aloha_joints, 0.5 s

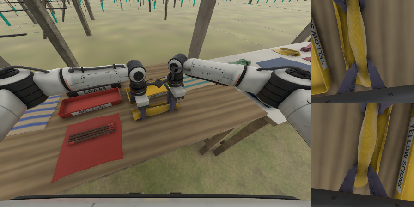R joints 84 20 -92 77 -94 85 -52, 525 -86 13, 0 0 -100, 94 33 0, 30. L joints 85 22 -93 90 85 -85 -2, 472 66 14, 0 -1 -100, -94 -34 0, 30. Torso joints 354. Base. Head 0 49. Camera 148 0 470, 66 0 -75, 0 -100 0
[1.475, 0.382, -1.619, 1.570, 1.484, -1.482, -0.034, 0.23, 1.471, 0.345, -1.600, 1.341, -1.646, 1.486, -0.912, 0.24, 0.354, 0.000, 0.000, 0.000, 0.000, 0.851]

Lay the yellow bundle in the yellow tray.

[1.475, 0.373, -1.618, 1.541, 1.485, -1.486, -0.055, 0.12, 1.472, 0.325, -1.600, 1.302, -1.644, 1.489, -0.929, 0.13, 0.354, 0.000, 0.000, 0.000, 0.002, 0.851]
